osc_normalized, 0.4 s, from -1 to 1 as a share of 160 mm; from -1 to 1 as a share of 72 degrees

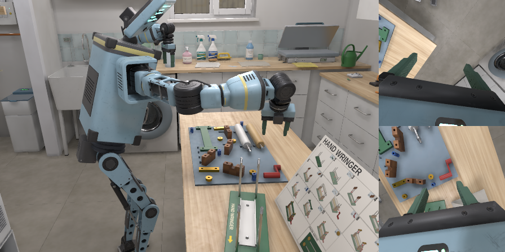R 412 -651 231, 21 28 -94, 81 -59 0, 66. L 389 305 335, 0 0 -100, 0 100 0, 110. Base. Camera -334 -1443 689, 41 83 -38, 89 -45 -1

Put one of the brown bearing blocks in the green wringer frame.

[0.009, 0.087, -0.037, -0.021, 0.019, -0.007, -0.21, 0.000, 0.000, 0.000, 0.000, 0.000, 0.000, -1.00, 0.003, 0.002, 0.000]
